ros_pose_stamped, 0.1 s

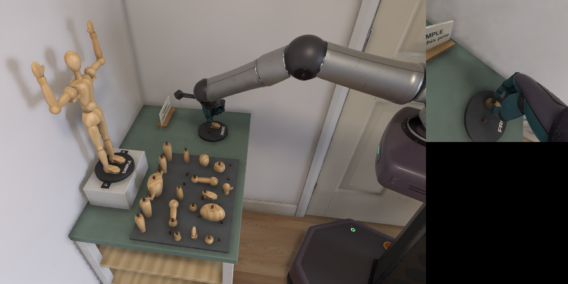R 725 17 46, -2 -3 -100, 38 -92 2, 7, tips 15 31 125, 16 63 126, 7 43 73, -10 41 65, -21 39 59. Camera 218 763 745, 41 -62 -67, -84 -55 -1
pose: {position: {x: 0.7249, y: 0.0168, z: 0.0463}, orientation: {x: 0.981, y: 0.195, z: -0.011, w: 0.013}}
gripper: {position: 0.0072}
thumb: {thumb_x: 0.0147, thumb_y: 0.0306, thumb_z: 0.1245}
index: {index_x: 0.0156, index_y: 0.0629, index_z: 0.1257}
middle: {middle_x: 0.0067, middle_y: 0.0427, middle_z: 0.0734}
ring: {ring_x: -0.0097, ring_y: 0.0405, ring_z: 0.0654}
little: {little_x: -0.0215, little_y: 0.0392, little_z: 0.0593}

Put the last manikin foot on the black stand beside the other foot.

pose: {position: {x: 0.7255, y: 0.0162, z: 0.0494}, orientation: {x: 0.981, y: 0.195, z: -0.011, w: 0.013}}
gripper: {position: 0.0076}
thumb: {thumb_x: 0.0148, thumb_y: 0.0313, thumb_z: 0.1246}
index: {index_x: 0.0154, index_y: 0.0626, index_z: 0.1256}
middle: {middle_x: 0.0057, middle_y: 0.0437, middle_z: 0.0744}
ring: {ring_x: -0.0098, ring_y: 0.0403, ring_z: 0.0658}
little: {little_x: -0.0210, little_y: 0.0393, little_z: 0.0592}
